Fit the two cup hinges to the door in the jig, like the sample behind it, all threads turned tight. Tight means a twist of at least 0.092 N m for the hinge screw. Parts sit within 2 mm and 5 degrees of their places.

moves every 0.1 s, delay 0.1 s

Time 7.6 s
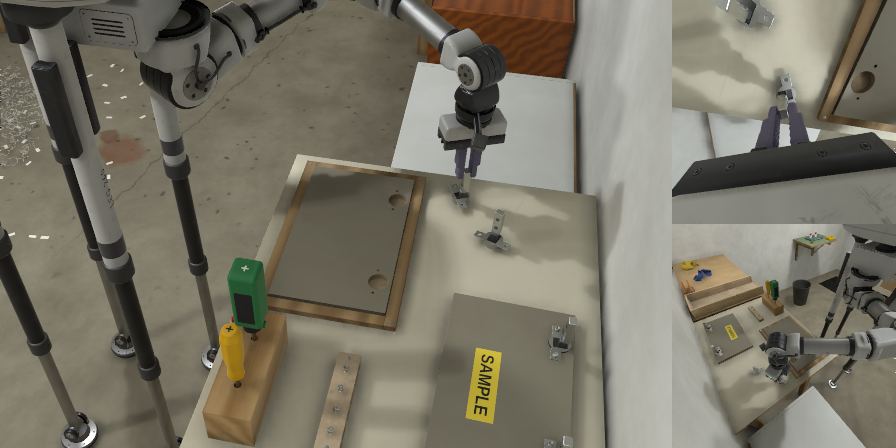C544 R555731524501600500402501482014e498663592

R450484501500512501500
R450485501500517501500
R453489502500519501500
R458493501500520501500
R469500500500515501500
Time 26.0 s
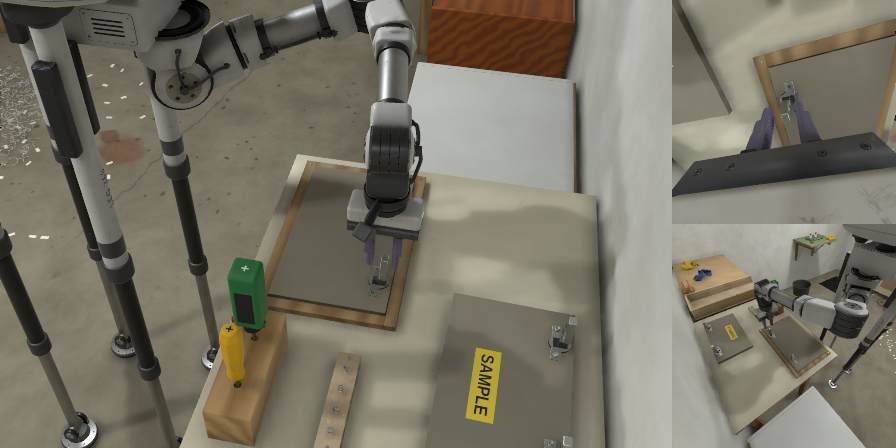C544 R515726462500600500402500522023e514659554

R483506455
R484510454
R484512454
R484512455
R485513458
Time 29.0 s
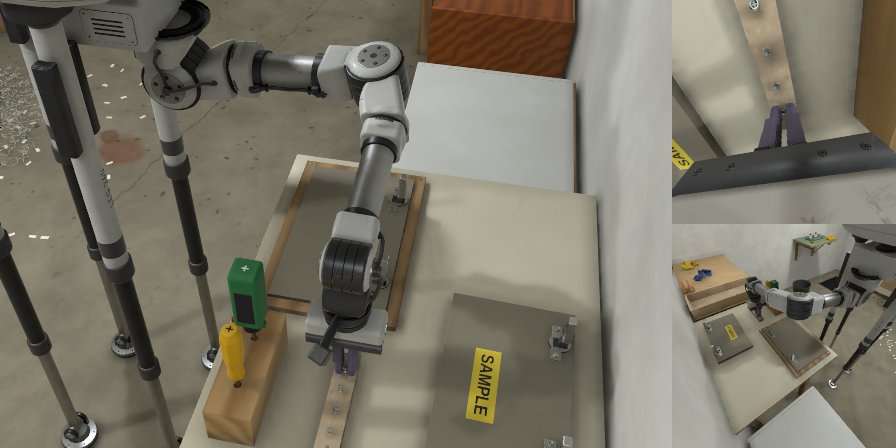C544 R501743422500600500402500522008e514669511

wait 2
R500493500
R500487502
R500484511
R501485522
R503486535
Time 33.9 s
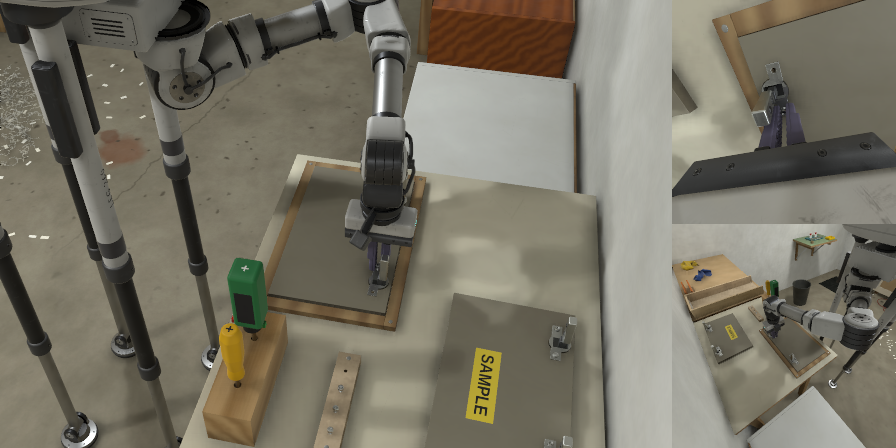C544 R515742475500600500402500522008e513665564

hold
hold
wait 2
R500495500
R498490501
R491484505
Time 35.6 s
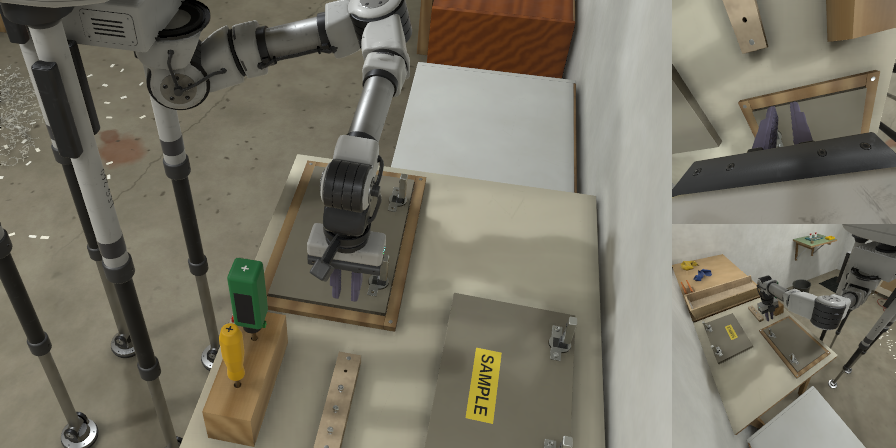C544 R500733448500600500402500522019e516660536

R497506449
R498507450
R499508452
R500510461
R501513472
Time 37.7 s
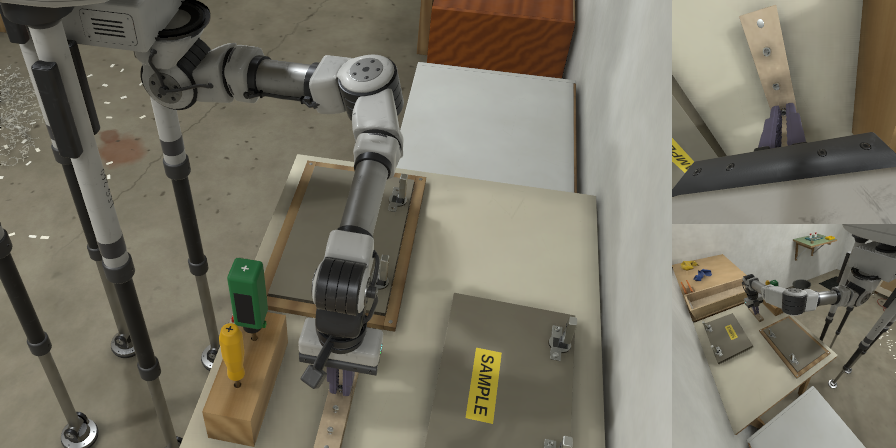C544 R499743414500600500402500522008e511670502

hold
hold
R500493500
R501487502
R503483510
R506484521
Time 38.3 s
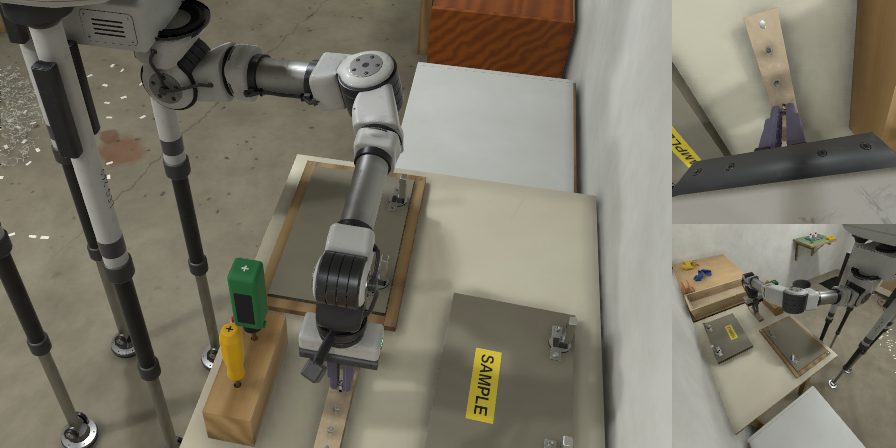C544 R499739414500600500402500522008e511668503

R509485534
R511487543
R513493548
R513498548
R513501546
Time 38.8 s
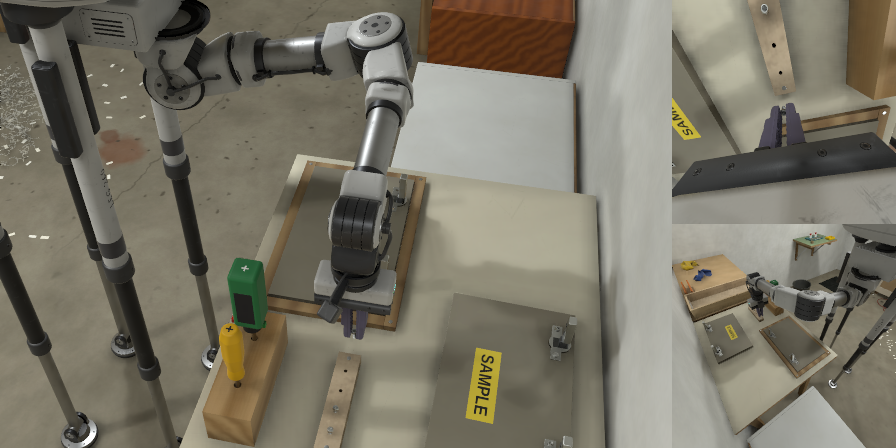C544 R505733435500600499402501522008e515662522

R512502544
R512503542
R511504540
R509504531
R506505521e499505521
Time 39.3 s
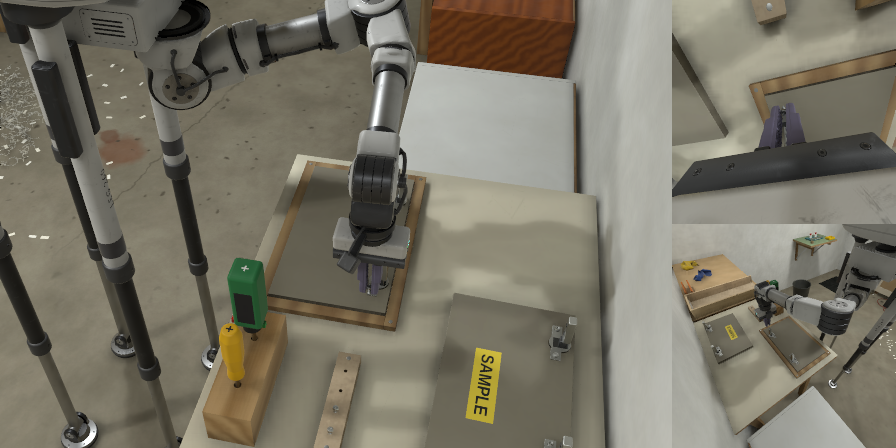C544 R511734457500600500402500522008e516661545

R503505512
R502505506
R501503502
hold
hold
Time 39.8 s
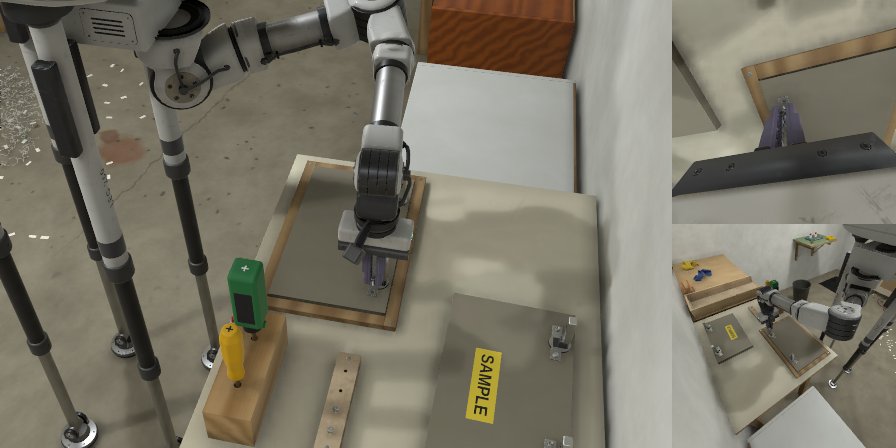C544 R512736462500600500402500522008e516663552

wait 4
R500504500
R499509500
R499510500
R500508500
R500505500
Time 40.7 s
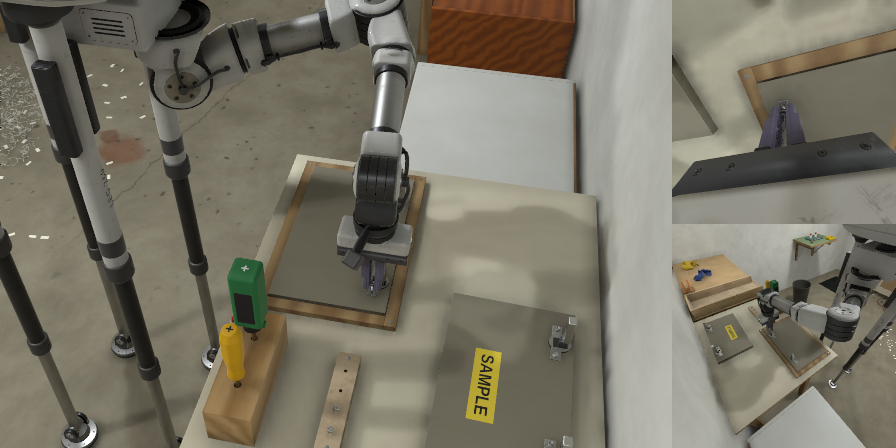C544 R512740462500600500402500522008e516664551

R500503500
R500503500
R501503500
R501503501
R500502501
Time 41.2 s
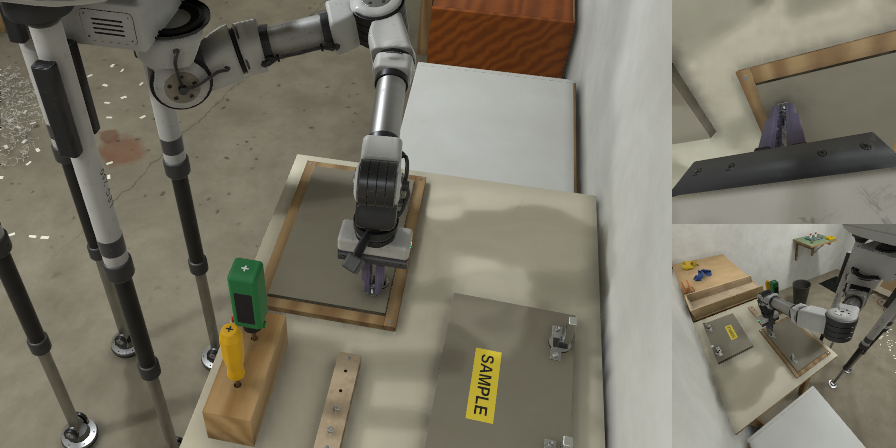C544 R512741462500600500402500522008e516665551

hold
R500501500
hold
hold
hold
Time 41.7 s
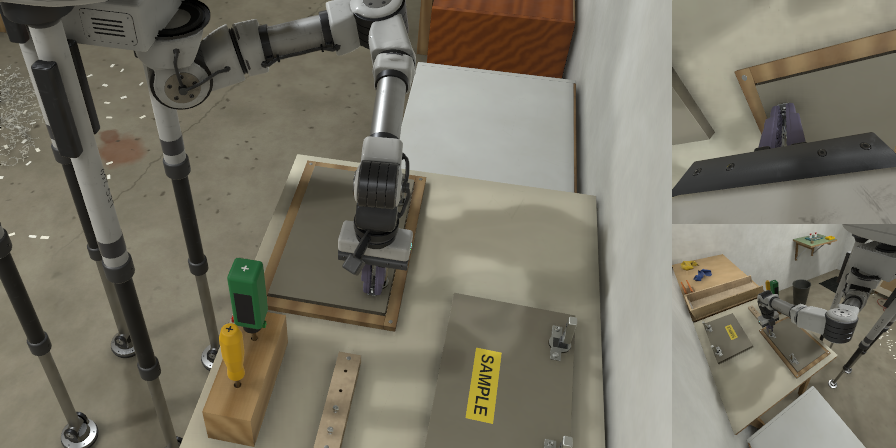C544 R512742462500600500402500522008e517665551

R500500500500500500511
hold
hold
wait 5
R500496500
R500491498
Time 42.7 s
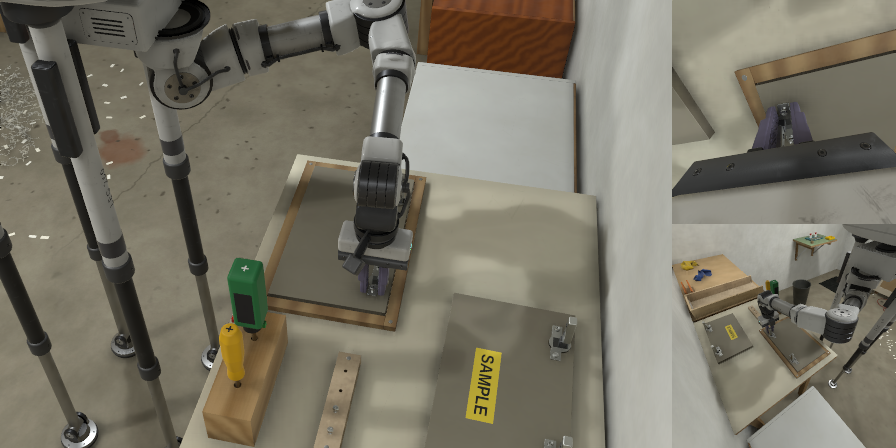C544 R512742462500600500402500522019e517666551

R497487489
R494486476
R490487463
R487490453
R485495448
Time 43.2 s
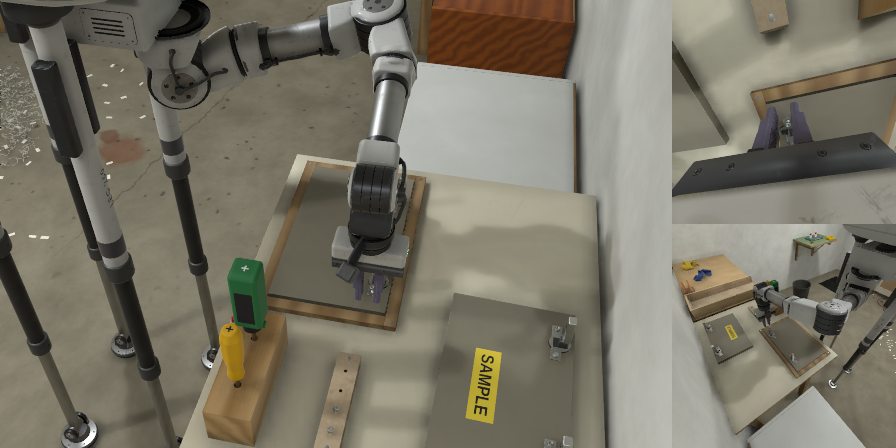C544 R509735450500600500402500522019e517663542

R485499447
R486502447
R486503446
R486505446
R486506449
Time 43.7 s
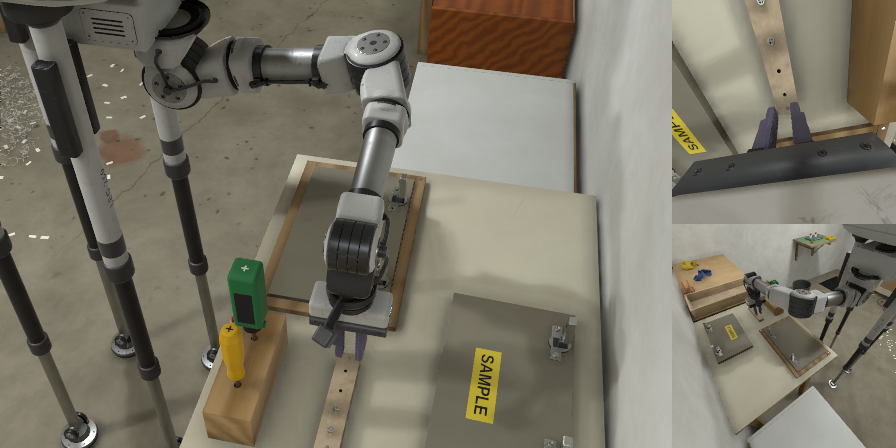C544 R501735422500600500402500522019e514665513

R489508458
R492511469
R497514484
R500514495
R501509500
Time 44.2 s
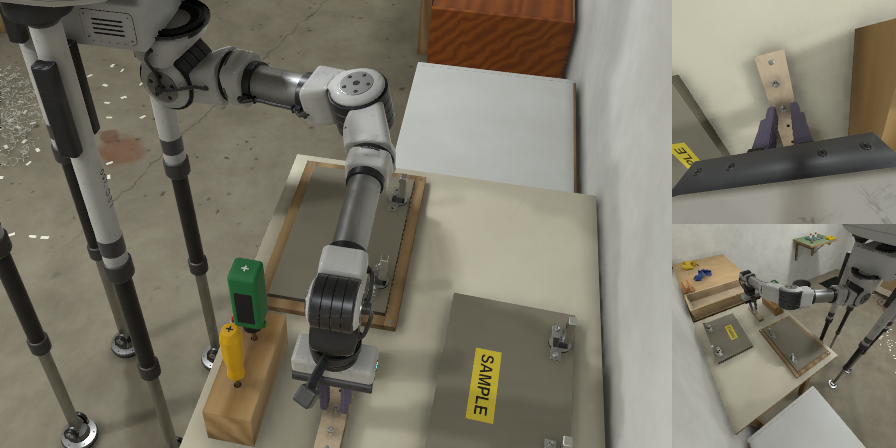C544 R497741405500600500402500522019e507671494

R500503500
hold
R500500500
hold
hold
hold
hold
R500500500500500500481
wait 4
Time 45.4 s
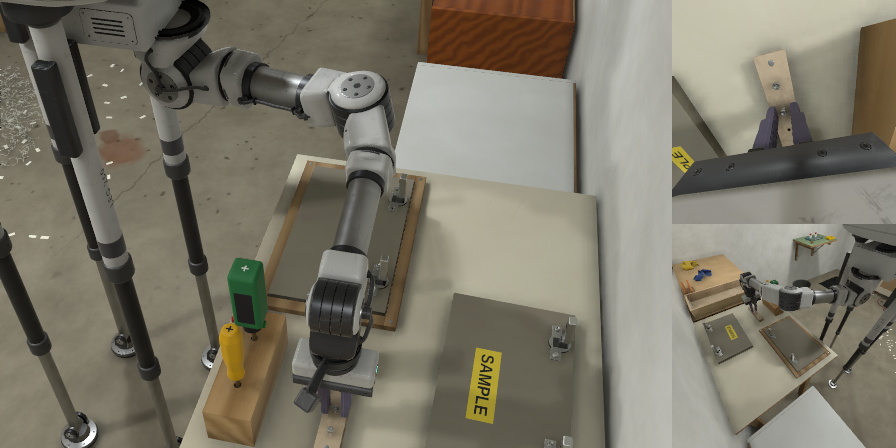C544 R497743405500600500402500522011e508672494

hold
hold
hold
R500493500
R500486502
R502485513
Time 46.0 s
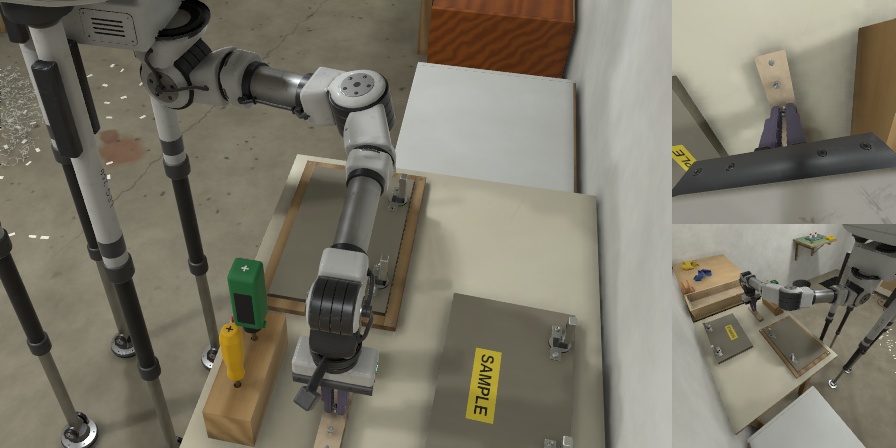C544 R497741405500600500402500522008e508671494

R504488526
R506488540
R506488549
R507489554
R507491556
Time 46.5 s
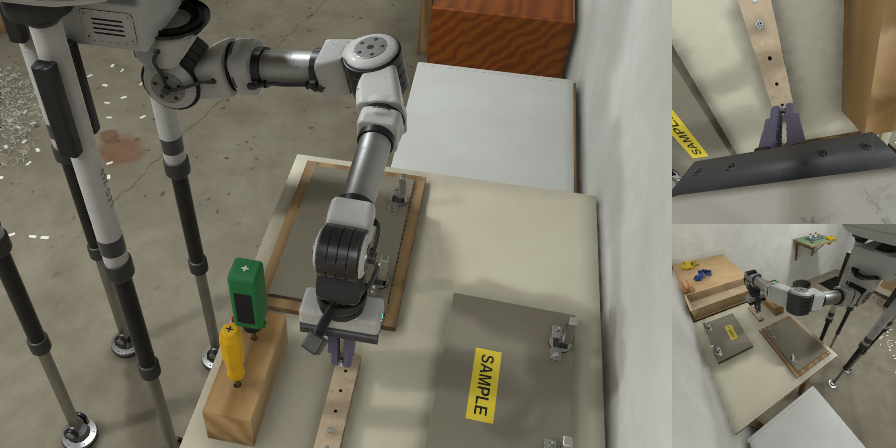C544 R499734424501600499402501522008e513665510

R507491556
R508492557
R508493557
R508494557
R508496556
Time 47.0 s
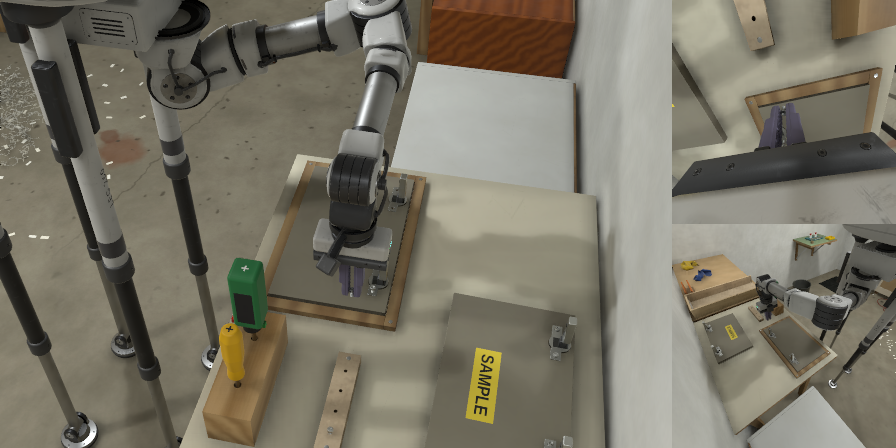C544 R504730454500600499402501522008e516659540

R508499557
R508500557
R509500557
R509500556
R509500556
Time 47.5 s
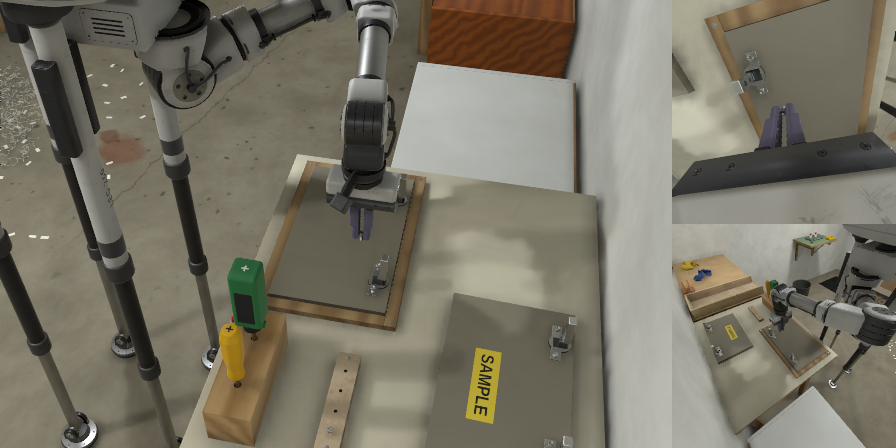C544 R508729484500600500402500522008e509658571

R510501556
R511502556
R513502556
R516503554
R521506547e471510529
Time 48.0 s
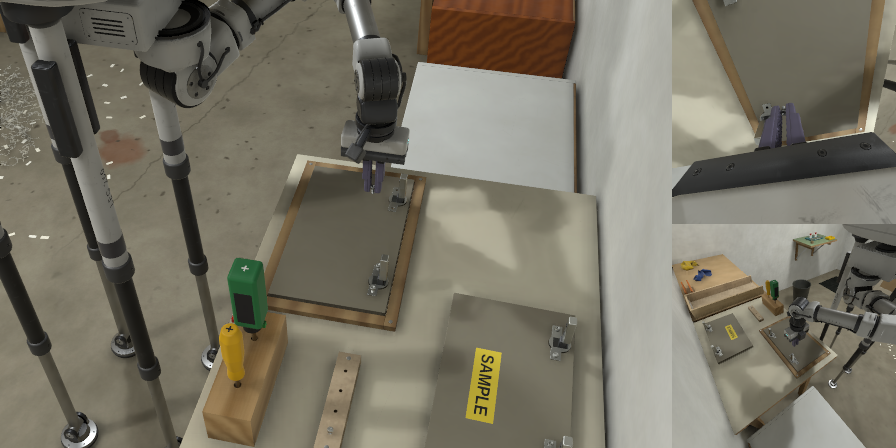C544 R515730514500600500402500522008e491660599

R525509538e481513519
R524512520
R519513504
R512510497
R505507497
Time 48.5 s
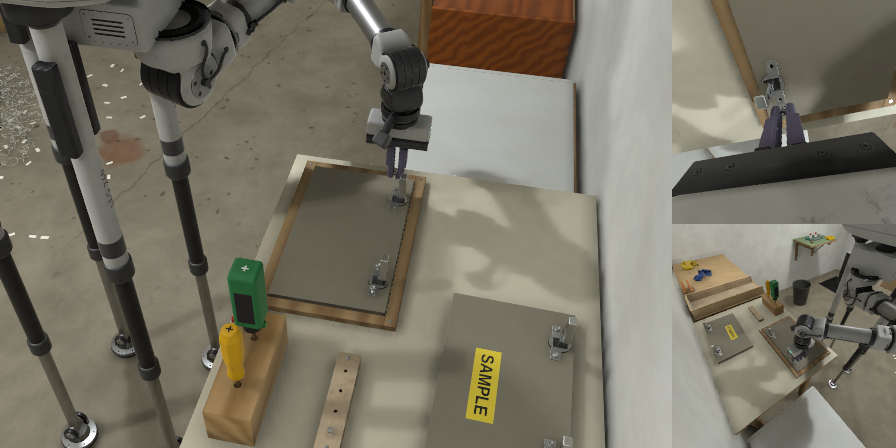C544 R526735526500600500402500522008e484665607

hold
R500501499
hold
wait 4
R500505500
R499509500
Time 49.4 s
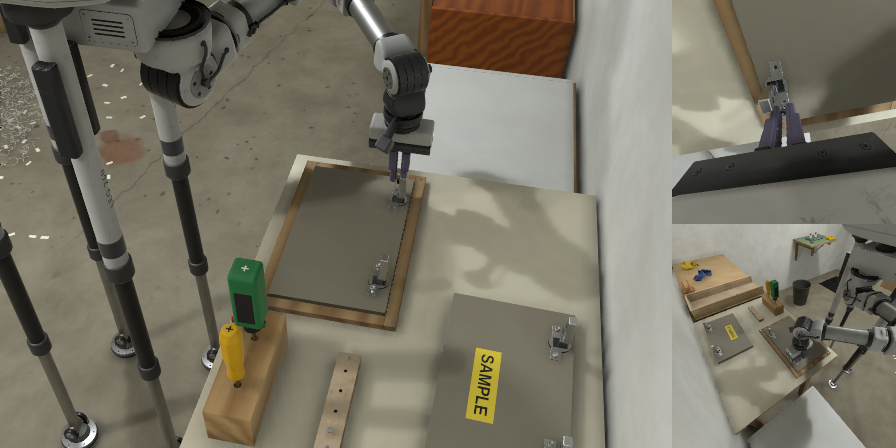C544 R527736526500600500402500522008e485666606

R499510500
R500508500
R500505500
R500503500
R500503501
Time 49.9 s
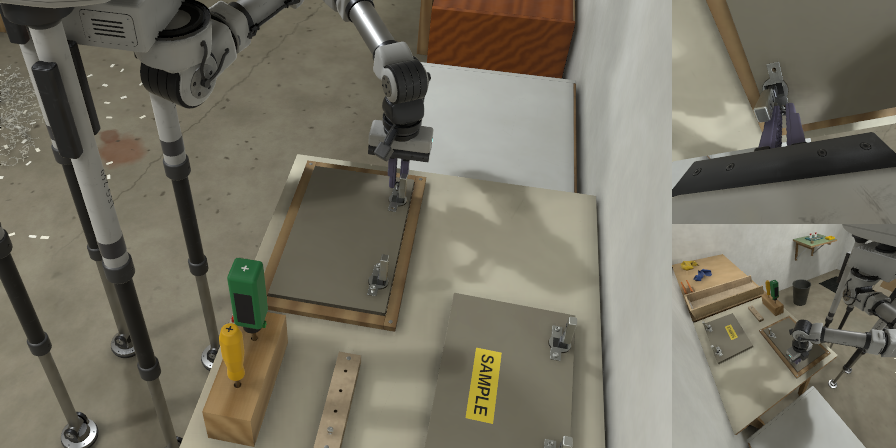C544 R526741526500600500402500522008e486668606

R500503501
R500503501
hold
R500501500
hold
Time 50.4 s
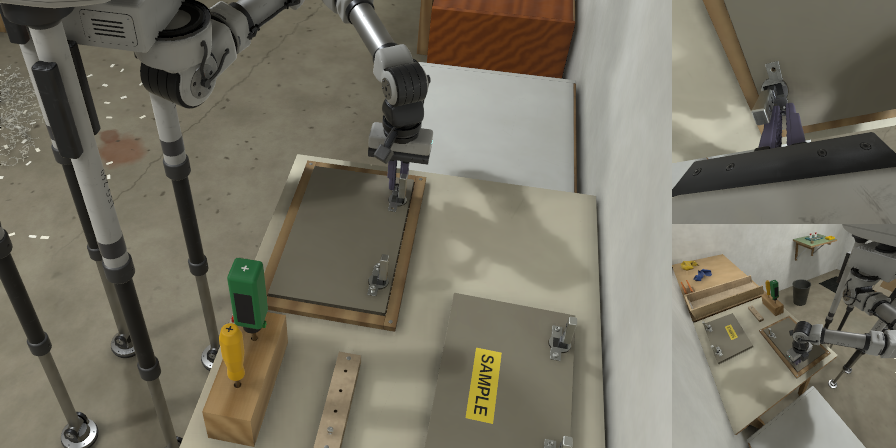C544 R526742526500600500402500522008e486669606

hold
hold
hold
hold
R500501500
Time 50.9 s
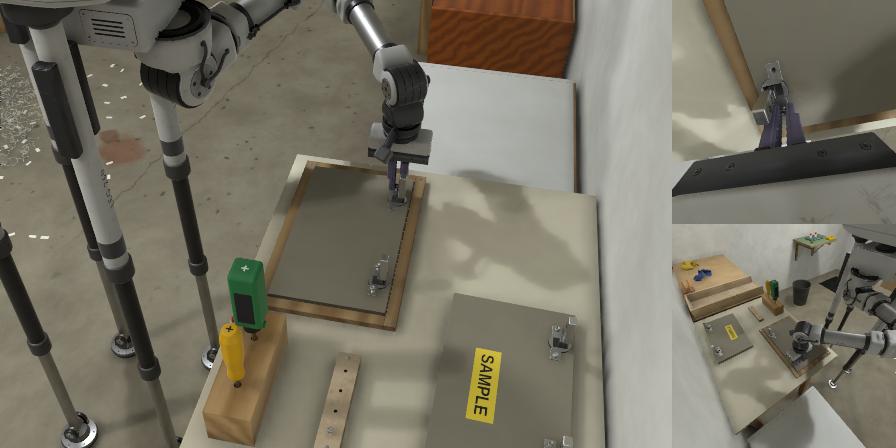C544 R526742526500600500402500522008e486669606

R500501500500500500511
hold
R500500500
hold
hold
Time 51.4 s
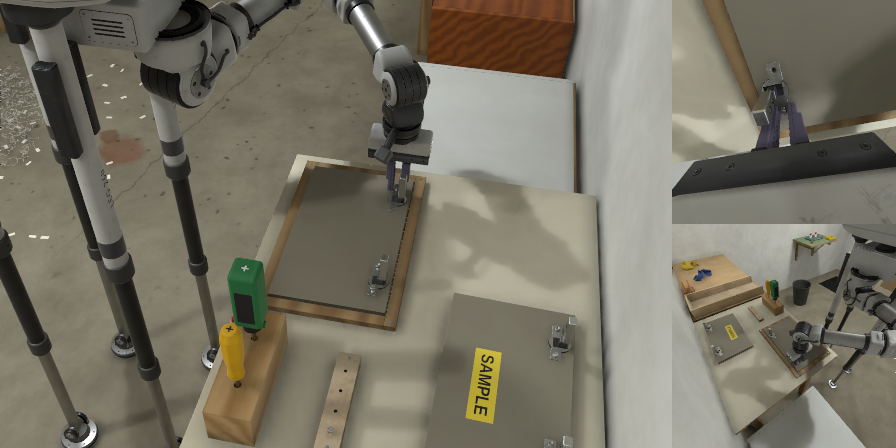C544 R526742526500600500402500522019e486669606

hold
hold
hold
hold
R500495500
R499490501
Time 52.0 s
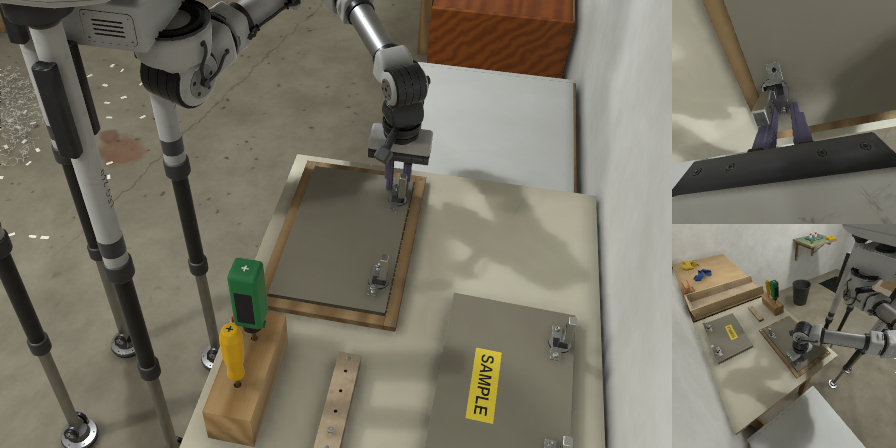C544 R526742526500600500402500522019e486669606

R491483505
R481478506
R474478494
R472483478
R476491461
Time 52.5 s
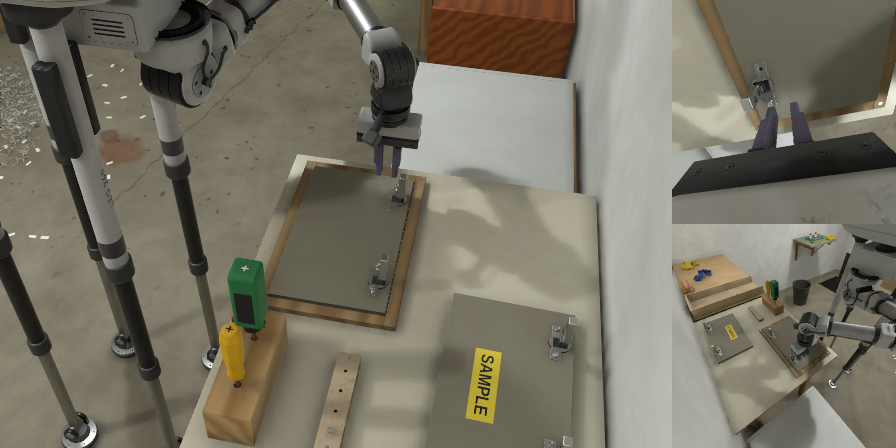C544 R519733527501600500402500522019e481664608

R482496450
R486499445
R488501444
R489502444
R490503444
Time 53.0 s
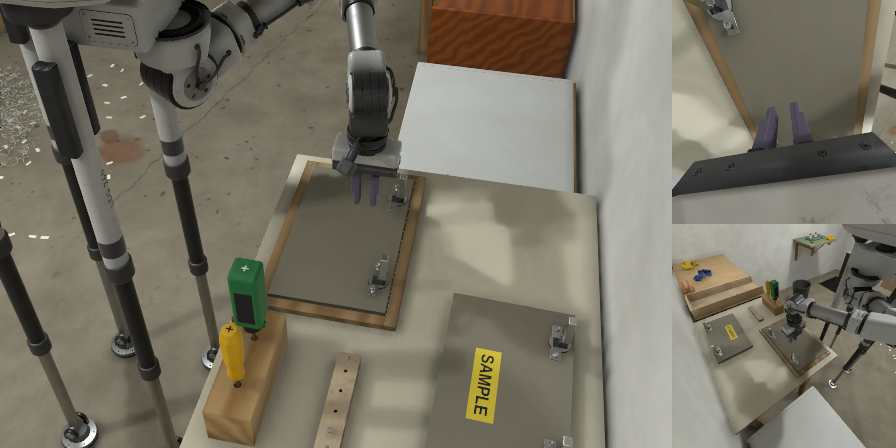C544 R510731501500600500402500522019e498660590

R491504444
R492503444
R492503444
R492503444
R493503444
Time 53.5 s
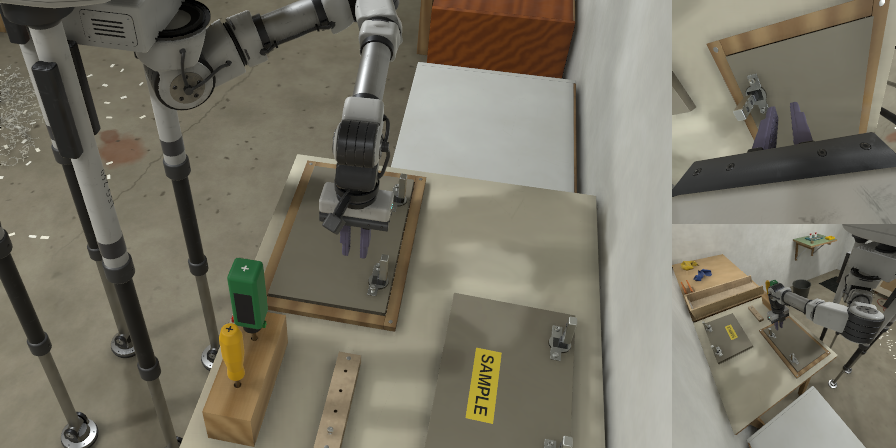C544 R504732471500600501402500522019e513659560

R493503444
R493503444
R493503444
R494503444
R494504445
